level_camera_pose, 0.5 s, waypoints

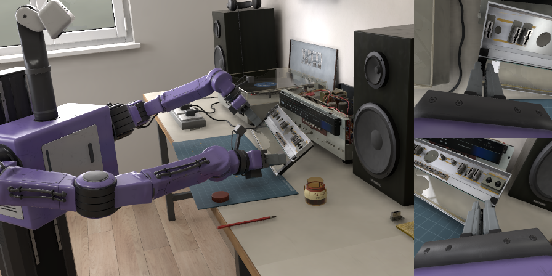R 167 495 1307, 86 19 47, 50 -41 -76, 10. L 145 509 1767, 61 79 2, 6 -2 -100, 10. Camera 551, -2 30 95, 100 8 0
R542624577586519547550459424010 L536627692561579502506498400010

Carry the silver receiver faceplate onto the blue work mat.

R535615574585523547552462424000 L528618689557582502507497400000
